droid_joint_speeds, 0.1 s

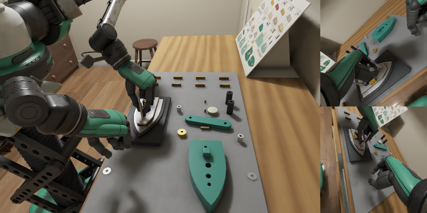R joints 96 82 -88 128 91 -54 -2, 427 -202 92, -1 0 -100, 67 74 0, 7, tips 15 31 124, 15 63 125, 7 43 74, -10 40 66, -22 40 59. L joints 116 29 -110 121 59 -65 94, 446 -22 70, -3 -8 -100, -98 18 1, 0, tips 15 -37 124, 17 -54 125, 7 -45 63, -10 -42 56, -22 -42 51. Torso joints 230. Base. Camera 615 -492 442, -19 78 -60, 98 18 -9

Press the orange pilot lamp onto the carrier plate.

[0.00, 0.00, 0.00, -0.01, 0.00, 0.00, -0.01, 0.93, 0.000, 0.000, 0.000, 0.000, 0.000, 0.000, 0.000, 0.000, 0.000, 0.000, 0.000, 0.000, 0.000, 0.000, 0.000, -0.01, -0.01, 0.00, -0.01, 0.00, 0.00, 0.00, 1.00, 0.000, 0.000, 0.000, -0.004, -0.014, 0.001, 0.000, 0.000, 0.000, 0.000, 0.000, 0.000, 0.000, 0.000, 0.000, 0.001, 0.000, 0.000, 0.00]
